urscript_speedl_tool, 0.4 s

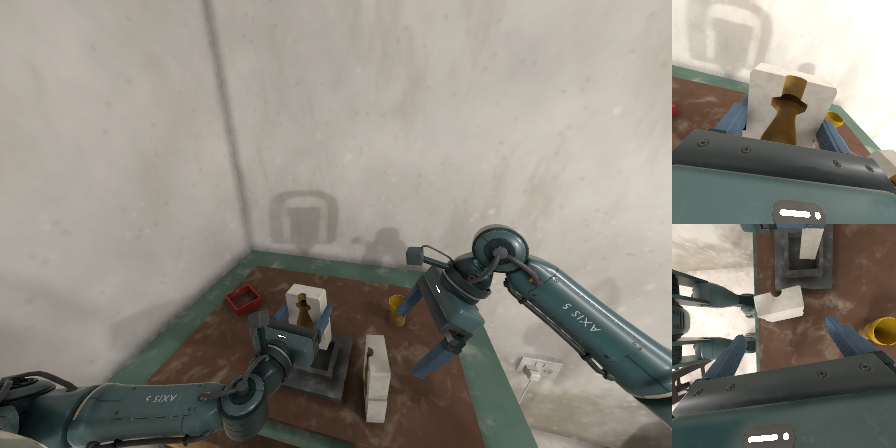R 133 345 282, -47 88 2, 4 0 100, 110. L -61 379 383, 33 5 94, 94 -7 -33, 80. Base. Camera 539, 0 41 91, 100 0 0

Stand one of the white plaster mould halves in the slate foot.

speedl(in_tool([0.000, 0.000, 0.000, 0.00, 0.00, 0.00]), a=5) # right
rq_move(0) # right
speedl(in_tool([-0.027, 0.032, -0.021, 0.20, 0.03, 0.13]), a=5) # left
rq_move(93) # left
set_base([0.000, 0.000, 0.000])
